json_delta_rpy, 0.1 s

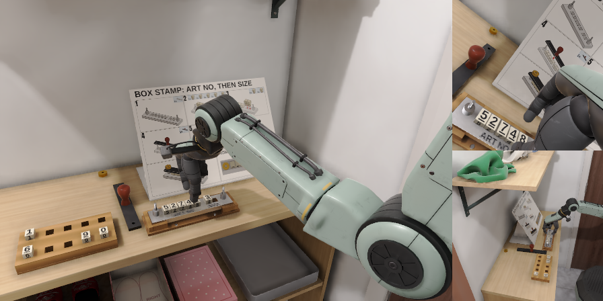R 507 329 78, 2 1 -100, 94 34 2, 20, tips 19 29 148, 20 83 150, 8 53 87, -13 49 78. Camera -139 291 508, 89 -6 -45, -6 -100 3

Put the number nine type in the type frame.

{"arm": {"position": {"x": -12.9, "y": 24.3, "z": 1.9}}}
